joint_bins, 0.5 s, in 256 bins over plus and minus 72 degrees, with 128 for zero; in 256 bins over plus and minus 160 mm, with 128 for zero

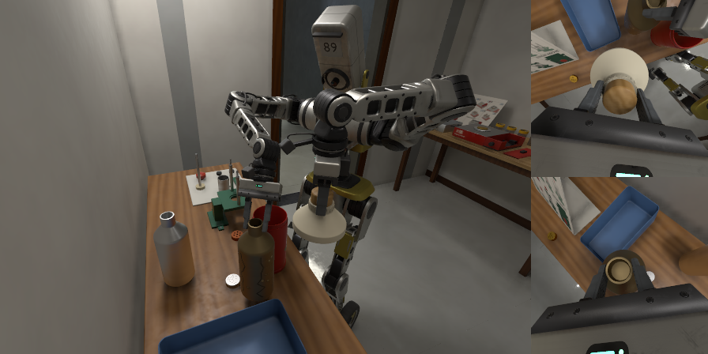R joints 103 6 -107 79 -100 52 -130, 566 82 292, 49 30 -82, 51 -86 0, 41. L joints 133 32 -130 74 -52 88 151, 510 239 420, 0 0 -100, -85 -53 0, 55. Torso joints 463. Base. Camera 951 494 753, -63 -61 -48, -70 71 1

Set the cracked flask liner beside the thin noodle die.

122 127 124 128 121 123 132 73 128 128 128 128 128 128 128 105 128 128 128 128
